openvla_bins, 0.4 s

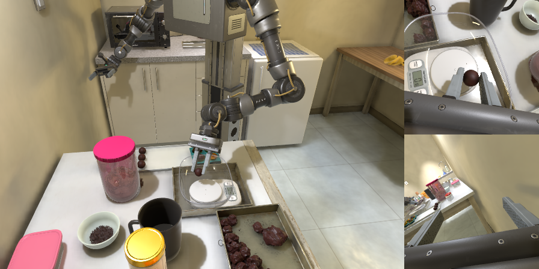R -582 -330 1523, -12 60 -79, -97 11 23, 110. L -11 124 933, -24 96 -13, -94 -20 29, 28. Base. Camera 711, 1 -84 -54

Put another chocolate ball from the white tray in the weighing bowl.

128 128 128 128 128 128 255 142 153 128 128 121 123 64 128 128 128
